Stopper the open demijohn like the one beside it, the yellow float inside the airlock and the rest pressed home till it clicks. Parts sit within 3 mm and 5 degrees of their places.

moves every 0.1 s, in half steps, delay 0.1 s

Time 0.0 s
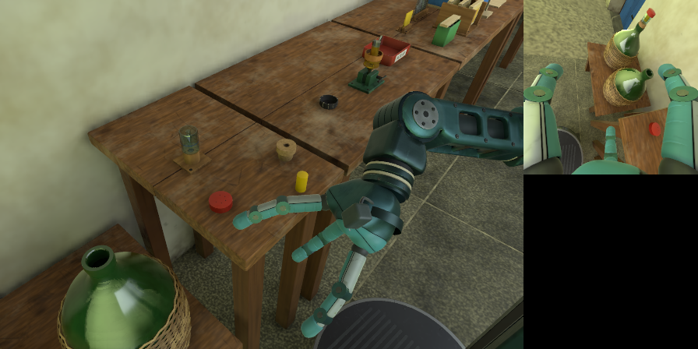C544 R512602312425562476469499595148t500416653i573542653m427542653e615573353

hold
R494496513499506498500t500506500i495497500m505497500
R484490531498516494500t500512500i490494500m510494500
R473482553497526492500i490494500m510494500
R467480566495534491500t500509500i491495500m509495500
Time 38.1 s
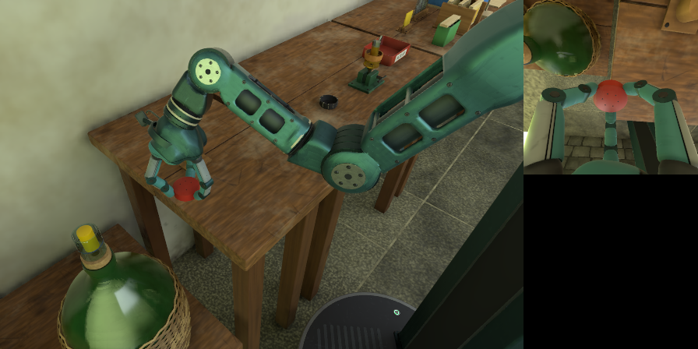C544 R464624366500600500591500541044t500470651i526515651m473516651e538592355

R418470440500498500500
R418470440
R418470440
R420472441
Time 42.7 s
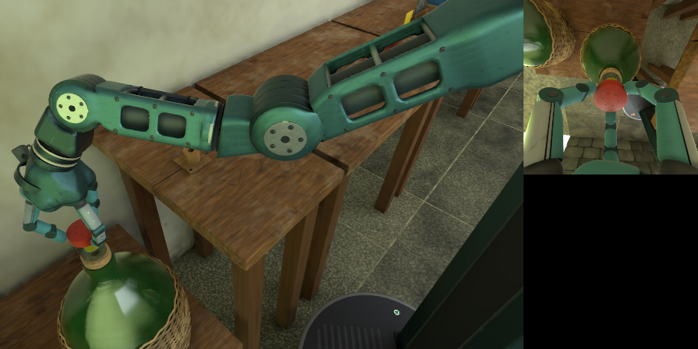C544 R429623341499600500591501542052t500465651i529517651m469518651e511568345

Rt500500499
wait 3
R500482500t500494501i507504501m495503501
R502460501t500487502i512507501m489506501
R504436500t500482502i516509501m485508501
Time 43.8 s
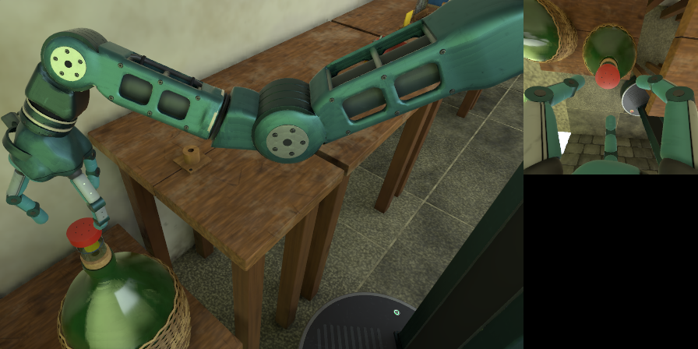C544 R434606341499600500591501542088t500447653i545526652m455526652e513571345

R533474501i501501500
R518488500
hold
hold
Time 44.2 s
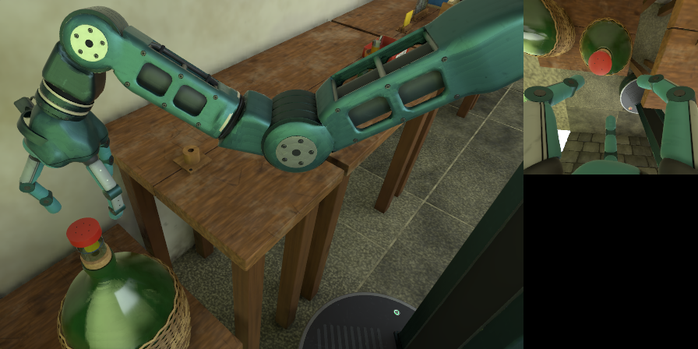C544 R439602341499600500591501542089t500447653i546526652m454526652e515573345

hold
hold
hold
hold
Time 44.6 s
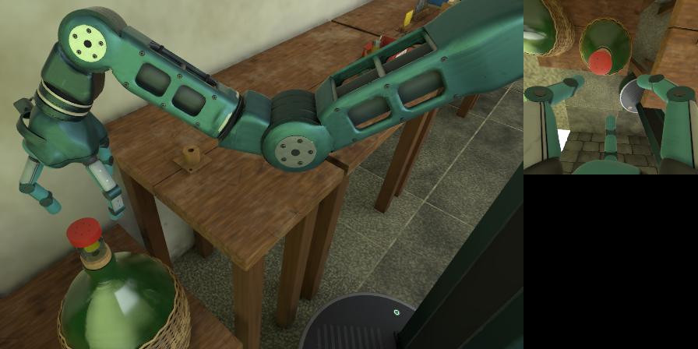C544 R439602341500600500591500542089t500447653i546526652m454526652e515573345

hold
hold
hold
hold
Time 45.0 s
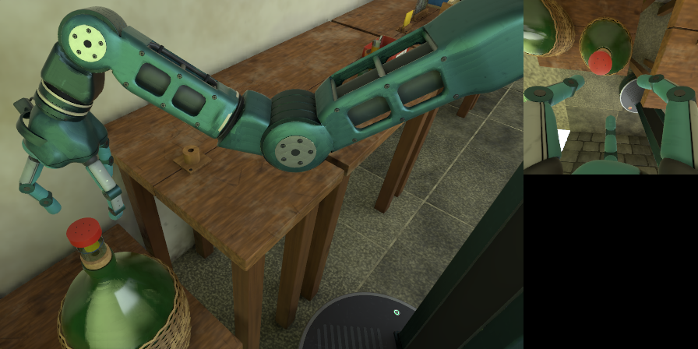C544 R439602341500600500591500542089t500447653i546526652m454526652e515573345

done
